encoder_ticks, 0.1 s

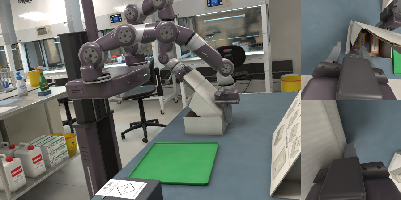R joints -20 69 12 55 0 44 -72, 552 -6 43, -1 0 -100, 100 4 -1, 0. L joints -7 12 53 127 1 -54 9, 386 150 147, 68 -7 -73, 0 -99 11, 58. Torso joints 817. Base. Camera 802 -1218 461, -43 87 -23, 90 41 -14
1817,2832,2188,2669,2052,2554,1226,0,1964,2183,2646,3488,2059,1429,2151,58,817,0,0,2048

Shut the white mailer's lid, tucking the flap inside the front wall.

1817,2838,2189,2666,2051,2549,1227,0,2036,2145,2531,3531,2050,1666,2086,58,817,0,0,2048
